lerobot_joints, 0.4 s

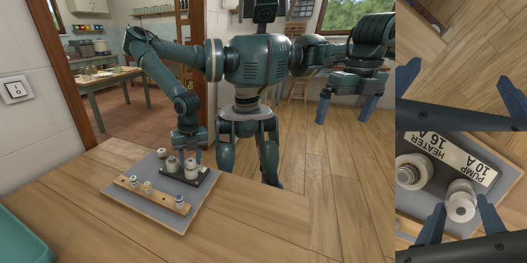R joints -53 122 30 113 -82 58 -149, 403 -327 86, 0 -1 -100, -21 98 -1, 45. L joints 102 26 -87 91 -79 98 -115, 473 88 259, 0 0 -100, 0 100 0, 110. Torso joints 405. Base. Camera 900 -312 478, -88 2 -48, 5 100 -4
{"right_j1.pos": -53.5, "right_j2.pos": 122.4, "right_j3.pos": 30.4, "right_j4.pos": 112.9, "right_j5.pos": -82.2, "right_j6.pos": 58.3, "right_j7.pos": -149.0, "right_grip.pos": 41, "left_j1.pos": 101.6, "left_j2.pos": 26.4, "left_j3.pos": -86.5, "left_j4.pos": 90.6, "left_j5.pos": -79.5, "left_j6.pos": 98.4, "left_j7.pos": -114.8, "left_grip.pos": 100, "t1.pos": 405.3, "forward.pos": 0.0, "left.pos": 0.0, "turn_left.pos": 0.0}

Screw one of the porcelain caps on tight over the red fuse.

{"right_j1.pos": -53.4, "right_j2.pos": 122.3, "right_j3.pos": 30.4, "right_j4.pos": 112.9, "right_j5.pos": -82.3, "right_j6.pos": 58.3, "right_j7.pos": -149.1, "right_grip.pos": 3, "left_j1.pos": 101.6, "left_j2.pos": 26.4, "left_j3.pos": -86.5, "left_j4.pos": 90.6, "left_j5.pos": -79.5, "left_j6.pos": 98.4, "left_j7.pos": -114.7, "left_grip.pos": 100, "t1.pos": 405.3, "forward.pos": 0.0, "left.pos": 0.0, "turn_left.pos": 0.0}
